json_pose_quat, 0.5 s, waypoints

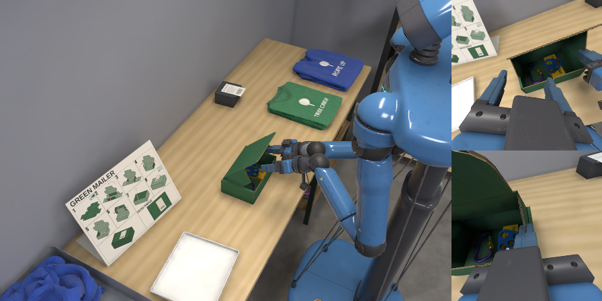R 499 -105 899, 92 1 -39, 1 -100 0, 2. L 419 82 1002, 83 -9 -55, -34 -87 -36, 75. Base. Camera 36 1213 2230, 33 -64 -70, -88 -47 1
{"right": {"position": [0.499, -0.105, 0.899], "rotation": [0.004, -0.834, -0.002, -0.552], "gripper": 0.002}, "left": {"position": [0.419, 0.082, 1.002], "rotation": [0.079, -0.847, 0.242, -0.467], "gripper": 0.075}, "base": [0.000, 0.000, 0.000]}

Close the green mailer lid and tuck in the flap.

{"right": {"rotation": [0.005, -0.834, -0.002, -0.552], "gripper": 0.000}, "left": {"position": [0.458, 0.042, 1.067], "rotation": [0.152, -0.784, 0.504, -0.330], "gripper": 0.094}}
